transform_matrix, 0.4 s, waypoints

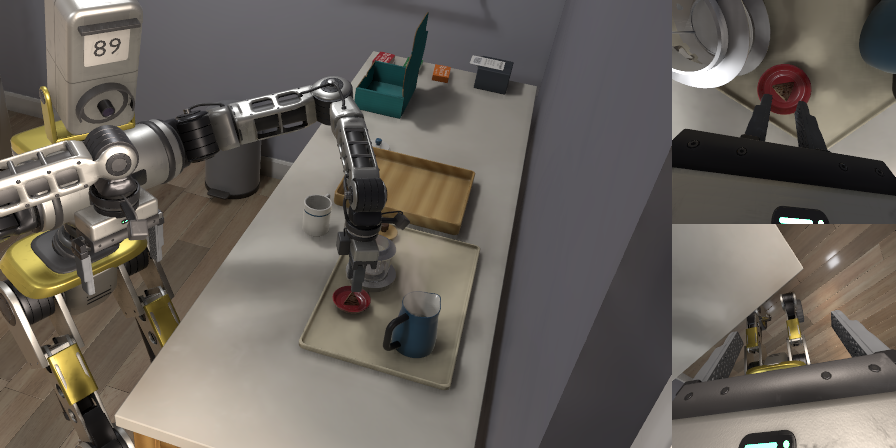R 317 -127 272, 0 0 -100, 0 -100 0, 110. L 435 319 73, 0 0 -100, 79 -61 0, 30. Base. Camera 1074 -564 1005, -50 63 -59, 73 68 10
right matrix: 1.000 0.000 0.000 0.317 0.000 -1.000 0.000 -0.127 0.000 0.000 -1.000 0.272; gripper: 0.110
left matrix: 0.613 0.790 0.001 0.435 0.790 -0.614 0.001 0.319 0.002 0.000 -1.000 0.073; gripper: 0.030
base: 0.000 0.000 0.000

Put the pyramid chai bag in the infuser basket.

left matrix: 0.614 0.789 0.000 0.433 0.789 -0.614 0.000 0.320 0.000 0.000 -1.000 0.040; gripper: 0.025
